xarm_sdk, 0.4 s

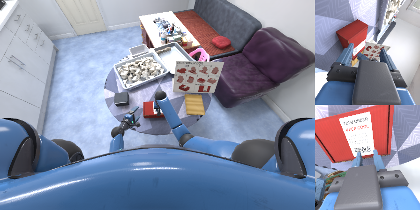R 469 -20 104, 3 0 -100, 7 -100 0, 35. L 421 153 163, 80 -37 -47, 51 0 86, 80. Base. Head 0 62. Camera 96 1 897, 47 0 -88, 0 -100 0
right.set_servo_cartesian([469.0, -19.8, 104.3, 179.7, -1.9, 3.8])
right.set_gripper_position(317)
left.set_servo_cartesian([421.2, 152.7, 162.6, 118.7, 11.0, 71.1])
left.set_gripper_position(728)
base.move(0.0, 0.0, 0.0)
head.move(-0.1, 62.0)

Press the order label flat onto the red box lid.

right.set_servo_cartesian([471.8, -103.3, 130.6, 179.5, -7.9, 3.9])
right.set_gripper_position(728)
left.set_servo_cartesian([420.5, 152.4, 163.0, 118.7, 11.0, 71.1])
base.move(-0.1, 0.1, 0.0)
